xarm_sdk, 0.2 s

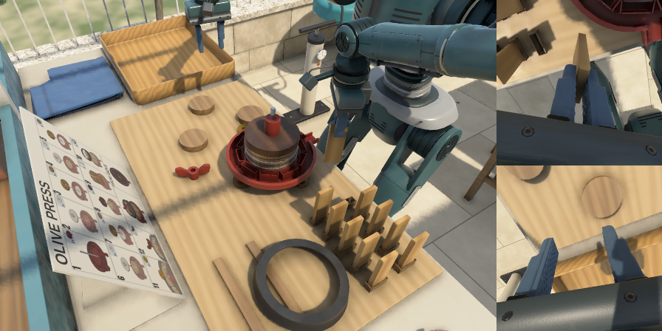R 390 -331 221, 0 0 -100, 98 -18 0, 47. L 297 104 190, 0 1 -100, -54 -84 -1, 9. Base. Camera 768 524 694, -35 -61 -71, -86 51 -1
right.set_servo_cartesian([390.1, -330.8, 221.1, 179.9, -0.1, 79.9])
right.set_gripper_position(364)
left.set_servo_cartesian([297.4, 103.9, 189.8, -179.6, 0.5, -32.6])
left.set_gripper_position(67)
base.move(0.0, 0.0, 0.0)

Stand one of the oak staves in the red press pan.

right.set_servo_cartesian([390.2, -330.9, 221.4, 179.9, -0.2, 79.9])
left.set_servo_cartesian([290.9, 50.8, 193.4, -179.9, 0.1, -46.3])
left.set_gripper_position(0)
base.move(-0.2, -0.1, 0.0)
